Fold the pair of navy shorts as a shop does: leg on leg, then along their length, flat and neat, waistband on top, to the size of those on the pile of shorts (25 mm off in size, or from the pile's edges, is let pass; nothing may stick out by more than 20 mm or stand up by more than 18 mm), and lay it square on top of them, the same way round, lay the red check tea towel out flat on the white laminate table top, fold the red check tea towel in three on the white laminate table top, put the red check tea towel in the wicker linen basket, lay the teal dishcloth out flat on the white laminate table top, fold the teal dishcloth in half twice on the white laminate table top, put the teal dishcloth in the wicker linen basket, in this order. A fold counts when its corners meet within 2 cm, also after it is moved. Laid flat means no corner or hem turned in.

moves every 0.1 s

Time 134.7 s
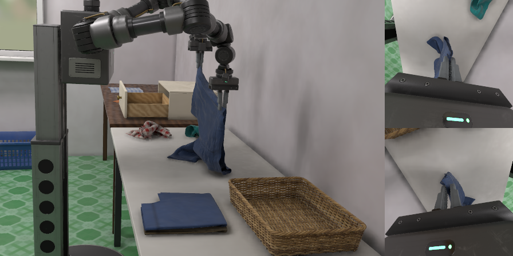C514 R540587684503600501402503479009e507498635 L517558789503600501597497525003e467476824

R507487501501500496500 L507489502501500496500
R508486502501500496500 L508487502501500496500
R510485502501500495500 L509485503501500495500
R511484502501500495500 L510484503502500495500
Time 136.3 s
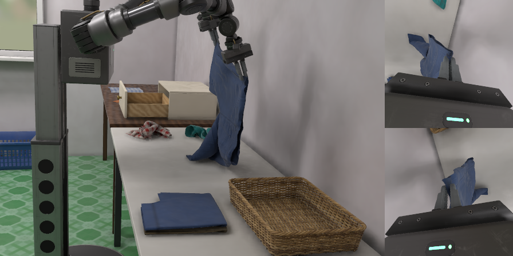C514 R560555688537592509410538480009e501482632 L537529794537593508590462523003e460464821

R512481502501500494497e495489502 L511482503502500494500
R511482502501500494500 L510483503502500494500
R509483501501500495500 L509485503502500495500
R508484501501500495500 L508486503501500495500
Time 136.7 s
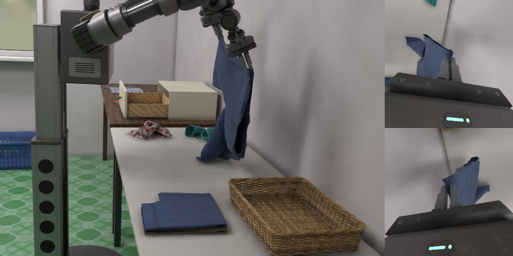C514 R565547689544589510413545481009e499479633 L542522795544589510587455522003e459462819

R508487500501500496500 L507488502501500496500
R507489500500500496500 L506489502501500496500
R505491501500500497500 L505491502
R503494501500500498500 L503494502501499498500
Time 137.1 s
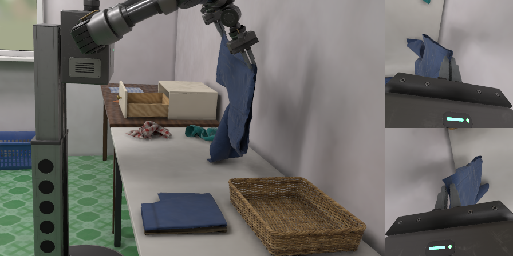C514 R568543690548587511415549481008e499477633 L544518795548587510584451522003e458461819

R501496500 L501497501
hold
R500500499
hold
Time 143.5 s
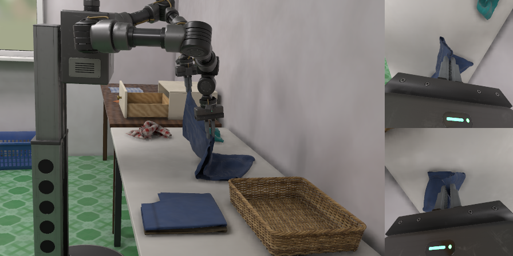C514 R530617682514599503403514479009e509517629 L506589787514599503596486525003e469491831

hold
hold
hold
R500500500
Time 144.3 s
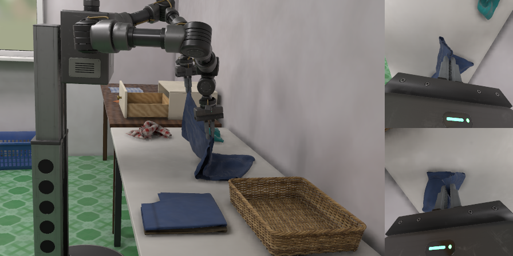C514 R530618682514599503403514479009e509517628 L506589787513599503596486525003e470492831

hold
hold
hold
hold
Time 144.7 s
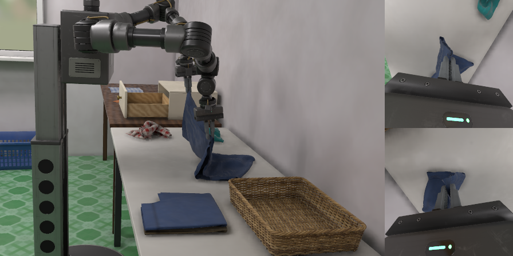C514 R530618682514599503403514479009e509517628 L506589787514599503596486525003e470492831

hold
hold
R498502499 L496504500e500499500
R496504498 L493508499
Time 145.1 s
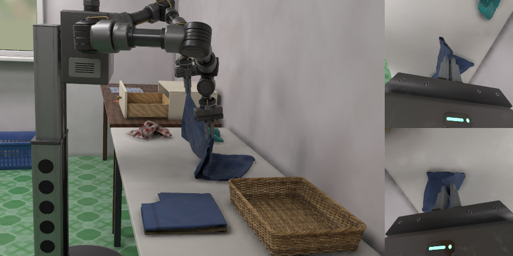C514 R530618682514599503403514479009e509518628 L505590787514599503596486525003e470492831

R494506498499500501500 L491510498500500501500
R493507498 L490511497
R493507498 L489513498500500501500
R492508497500500501500e500502500 L488514498
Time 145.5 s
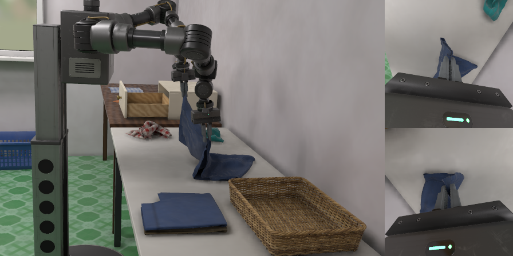C514 R527621681513599503403513479009e509520628 L501595786512599503596487525003e471495831

R492508497 L487514497500500501500e503514502
R491508498 L486515497e502520506
R490509497499500501500 L486516497500500501500
R490510497 L485517497500500501500
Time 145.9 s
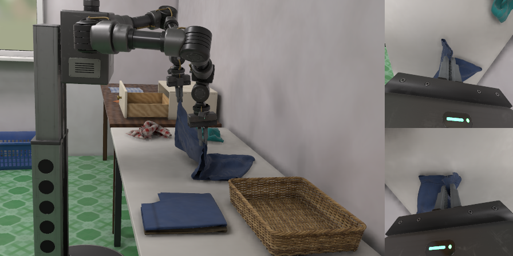C514 R523625680511599502403511479009e509521628 L495602784511599503596488525003e472502833

R490510497500499501500 L485517496500500501500
R489511497500500501500 L483518496
R488511496500500501500 L482518496500500501500
R487511497500500501500 L481520496499500502500
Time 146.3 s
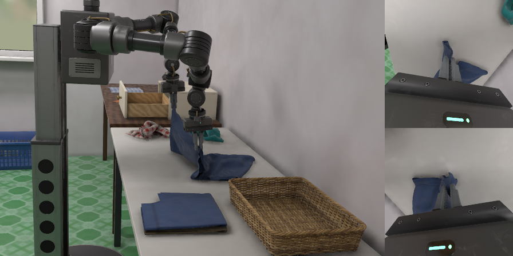C514 R518630679510599502403510479009e509525627 L488610783510599502596490525003e474508832

R487511497500500502500 L480521496
R487512497 L479521496500500501500
R487513496499500501500 L478521495500500501500
R486513496499500501500e500507501 L478521494500500502500e501528500
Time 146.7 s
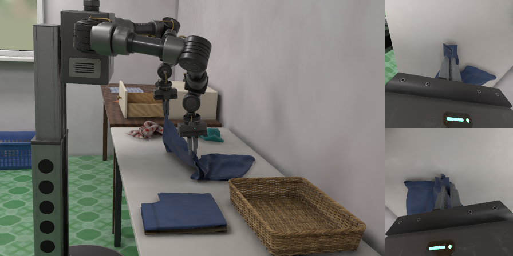C514 R512635677508600502403508479009e508529627 L479620781508600502597492525003e475517831

R486512496e499509500 L478522495
R485512496500500501500 L478522496500500501500
R485513496500500502500 L477521495500500501500
R487512496 L478520495500500502500
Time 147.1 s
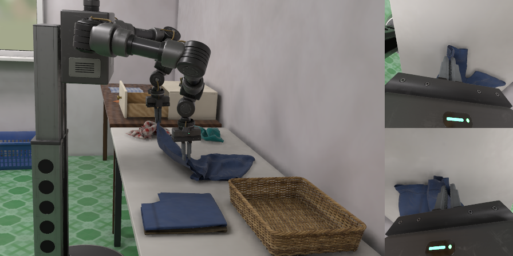C514 R506641676506600502402506479009e508534626 L469629779506600502597494525003e476528830

R486512496499500502500 L478520495499500502500
R486511497 L478520495
R486510498500500501500 L478519496500500501500e497527499
R486510497500500502500 L478519496500500502500e493530500
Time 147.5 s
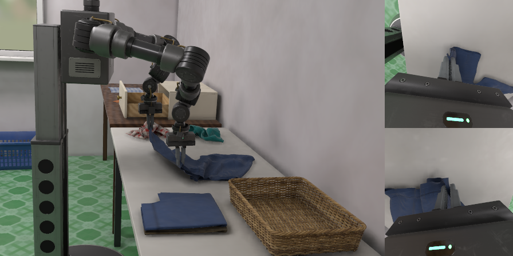C514 R500645675504600501402504479009e507538626 L460638777504600501597496525003e475539829

R487511496 L479519495500500502500
R487511496499500502500 L480518495500500502500
R488510496 L480517496
R489509497499500501500 L480516496499500501500
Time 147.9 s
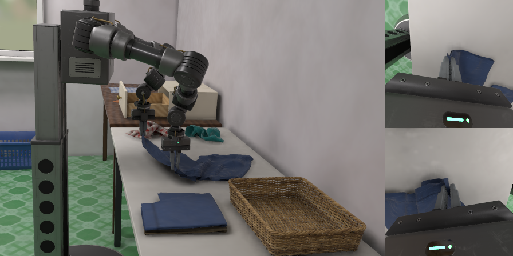C514 R495650674501600500402501479009e506542626 L451645775501600501597499525003e473550828

R488509497500500501500 L481515496499500501500
R488508497500500501500 L481514497500500501500
R488508496 L481513496
R488508496 L481512496e492521497
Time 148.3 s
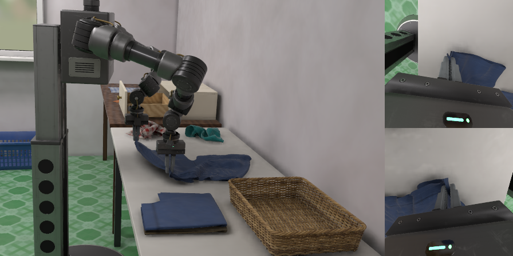C514 R490654672500600500402500479009e505546625 L443651773500600500597500525003e470558826

R489507497e496512495 L482511496e487523500
R490507498e494514493 L483510497e487521500
R492506498 L486510498e491515499
R495506498 L490510498e494511499
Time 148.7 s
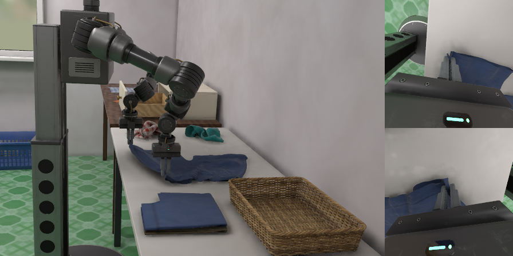C514 R486657672500600500402500479009e503551624 L437656772501600500597499525003e465567826

R498506498 L494509499500500502500e494507502
R499506499 L498508500500500503500e495504504
R500506499 L499507501500500503500e495502505
R500505499 L498506501500500503500e496501506
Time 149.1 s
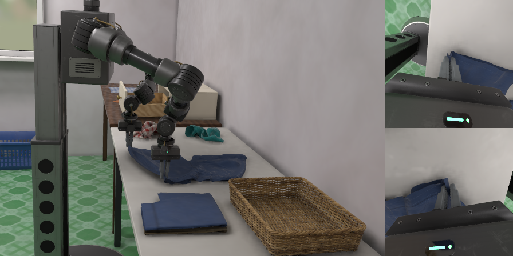C514 R485659672500600500402500479009e502554624 L436659771498600499597502525003e462569827

R500505499 L499505501500500503500e497500504
R500504499 L499505500e499500503
R501504500 L499504500500500502500e498501504
R501504500 L499504501500500502500e498501503
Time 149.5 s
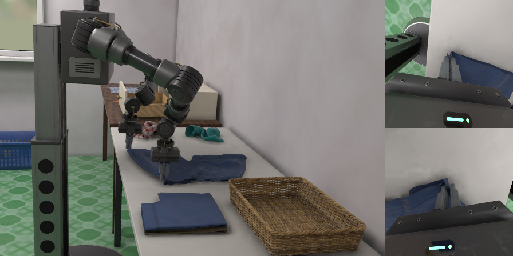C514 R485661672500600500402500479009e502555624 L435661771495600499597505525003e461570828

L499502501500500502500e500499502
L500501501e501498501
L500500501e501499501
Le501499501
hold
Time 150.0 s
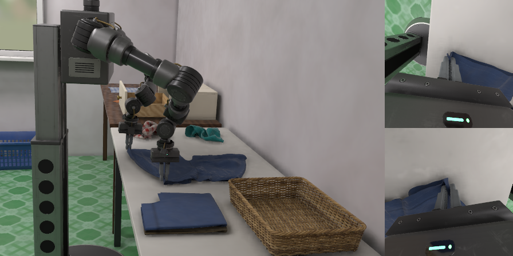C514 R485662672500600500402500479009e501555624 L435662771493600498597507525003e460570828

hold
hold
R499499499500500500509 L498499500500500500511
R497499498500500500518 L496499500500500500521
R496499498 L495499500
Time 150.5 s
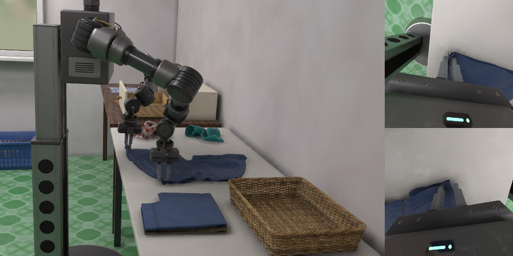C514 R485661671500600500402500479023e501555623 L435662771493600498597507525007e460570828

R495499499500500500513 L495499499500500500527
R496499500 L495498499
R496499499500500500509 L496498499500500500511
R496498499 L496499498
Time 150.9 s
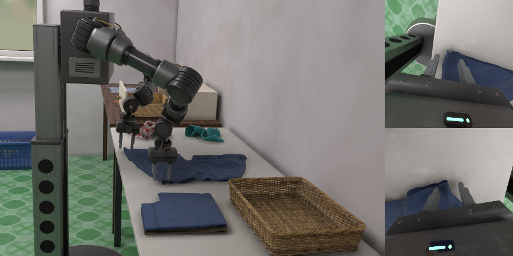C514 R483661671500600500402500479045e501556623 L432661771493600498597507525045e460571828

R496499499 L496499498
L497499499
hold
hold
hold
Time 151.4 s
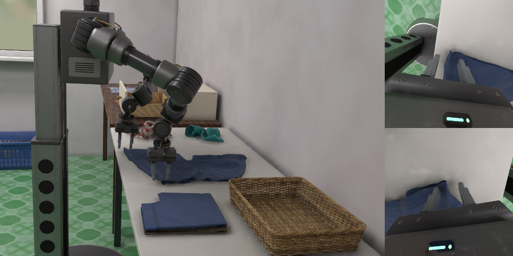C514 R482661671500600500402500479045e501556623 L431661771493600498597507525045e460571827

R500494500 L501495500
R500488500 L501490500
R500485500 L501488500
R500485499 L502489500
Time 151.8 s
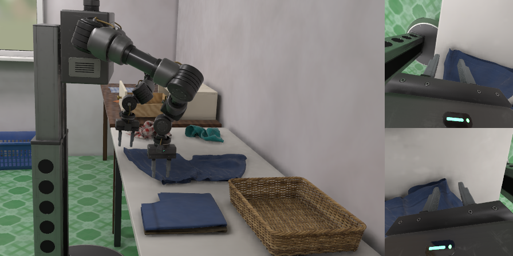C514 R482657671500600500402500479045e502553623 L432658771493600498597507525045e462569827

R500484500 L503488501
R500484500 L504487501
R500485501 L504488501
R500486500 L505488501
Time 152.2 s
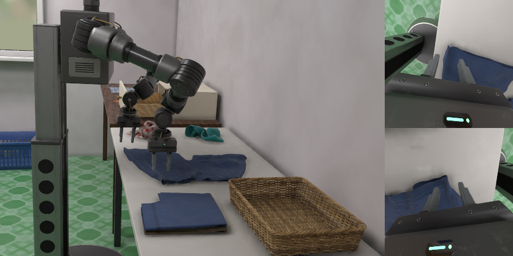C514 R482650671500600500402500479045e503549622 L433652771494600498597507525045e465566826

R500487500 L505488502501501500500
R501487500 L506488502501502500500
R502488500 L509488501501506499500
R504488501e504487503 L513489501501510498500e515486493
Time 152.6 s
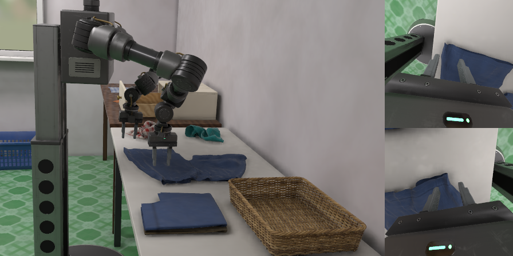C514 R482645671500600500402500479045e505545622 L435648772494600499597506523045e470561824

R508488503 L518489500501512498500
R512489504 L522489500501512497500
R516489504 L527489499501512497500
R518489505 L530490499501512497503
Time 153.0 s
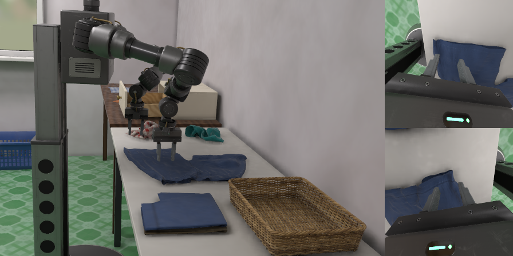C514 R487640672500600500402500479045e506539623 L445643772498600501600502503045e475554822

R521490506 L534490498501512497500
R524491507 L537490498501512497500
R527490508 L540490497501513497500
R528490508 L542490497501513497500
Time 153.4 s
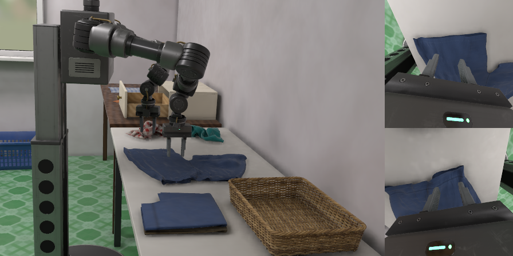C514 R497635675500600500402500479045e507534624 L461638770503600503599498485048e478546822

R529491508 L543490496501513497500
R530491509e503488509 L544490496501513497500e508480495
R530491509 L545489496501513497500e508480494
R530491509 L545488496501513496500
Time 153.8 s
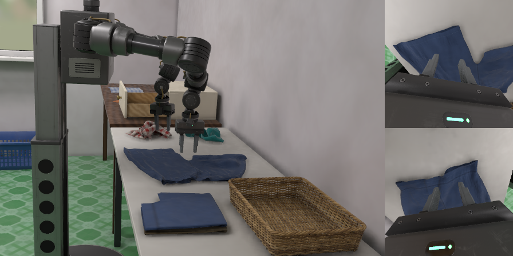C514 R510632678500600500402500479045e508530627 L479634768507600503594495466048e481538820

R529492508 L543488496501513496500
R528491507 L541489496501513497500
R526491507 L539488496502512497500
R524491507 L536487497503512496500
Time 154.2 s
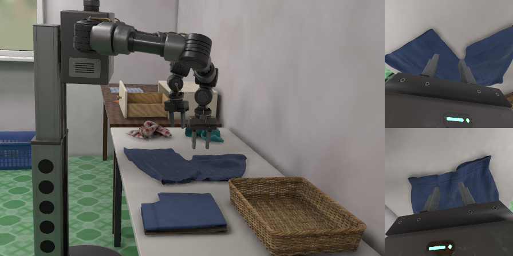C514 R522628681500600500402500479045e509527631 L497629766512599503585491449048e483533818

R523492506 L535486497503513496500
R522492506 L534486497504513496500
R522492506 L534486497505512496500e509484486
R522492506 L533486497505512496500
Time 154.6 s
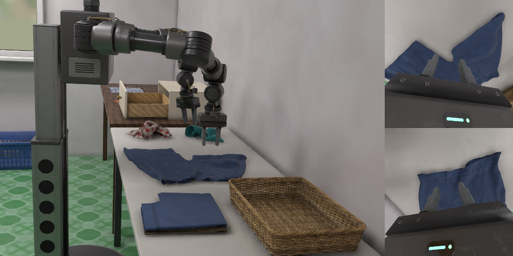C514 R532625684500600500402500479045e510525635 L512623765519598506574490433048e486527813

R522492506 L533485496504512496500
R521493506 L531486497504512496500
R520493506 L531485497504512496500
R521493506 L531485497505511496500
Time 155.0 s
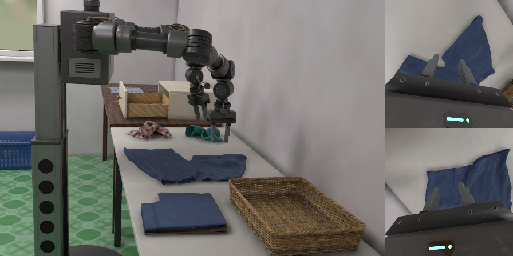C514 R540622686500600500402500479045e510524642 L524618764524597508562491422048e489522808

R520493505 L530486496504511496500
R520493505500500500497 L529486496504511497500
R520494505 L528486496504511497500
R519494506 L528485496504510496500
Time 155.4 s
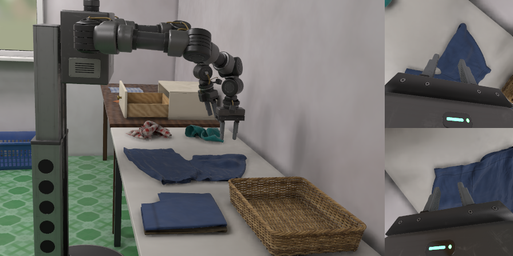C514 R550619688500600500402500479042e510523649 L538611761531595509546494411048e491518803

R518494505 L527486497504510496500e504488487
R517495504 L526486497504510497500
R516496504 L525486496503509497500
R516496504 L524487496503509497500
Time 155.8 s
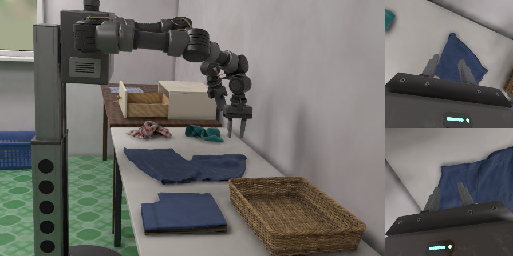C514 R557617690500600500402500479042e509524659 L550605760537592510532497405048e492514798

R516495504 L523488497503509497500
R514496504e494507526 L520489497503508497500
R509497503 L512492498502505498500
hold
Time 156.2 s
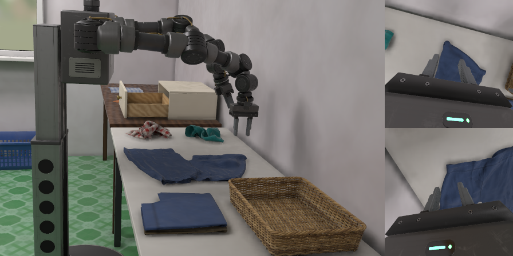C514 R563615692500600500402500479042e506527669 L558601759541591509521500402048e493512794

R500500500
hold
hold
R500503500e501502499 L500504500e500503499
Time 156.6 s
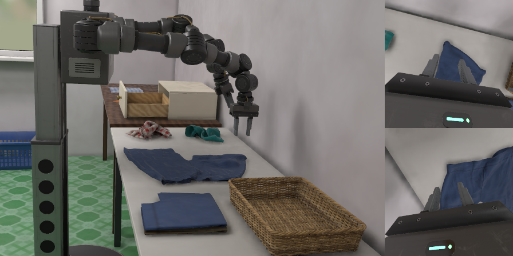C514 R563615692500600500402500479042e506527669 L558600758541591509521500402048e493512794

R500509500e500508499 L500510500e500509499
R500516500e500516499 L500516500e500516500
R500522500e500522500 L500522500e500522500
R500527500e499527501 L500527500e500526500
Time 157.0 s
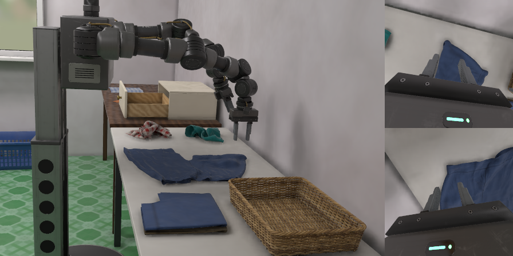C514 R563621692500600500402500479042e506533669 L558607758541591509521500402048e493518794

R500528500e499527502 L500528500e500526500
R500523500e500522501 L500522500e500522500
R500519500e500519500 L500519500e500519500
R500517500e500518499 L500517500e500518500
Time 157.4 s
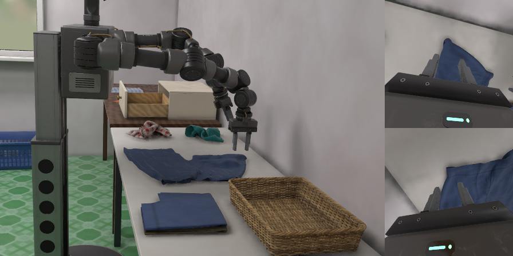C514 R563632692500600500402500479042e506543669 L558618759541591509521500402048e493528794

R500520500e500521499 L499520500e500521500
R500522500e500522499 L500522500e500522500
R500523500e500523500 L500524500e500523500
R500522500e500523500 L500522500e500523500
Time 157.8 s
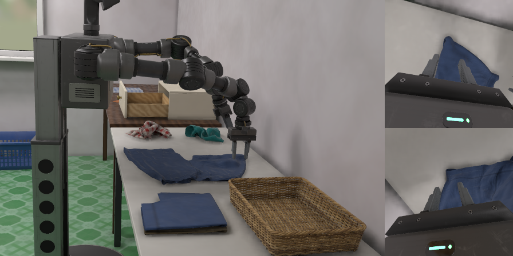C514 R563640692500600500402500479042e506553669 L558626759541591509521500402048e493537794

R500522500e500523500 L499521500e500523500
R500519500e501520499 L499519500e500521500
R500514500e501515498 L500514500e500516500
Re501507499 L500506500
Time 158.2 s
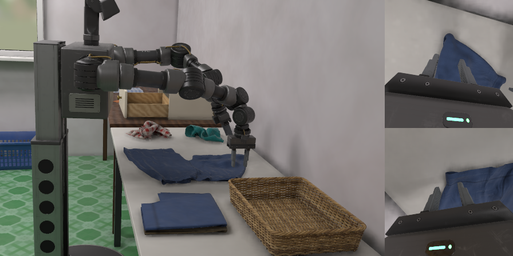C514 R563649692500600500402500479042e506561669 L558635759541591509521500402048e493546794

hold
hold
hold
hold
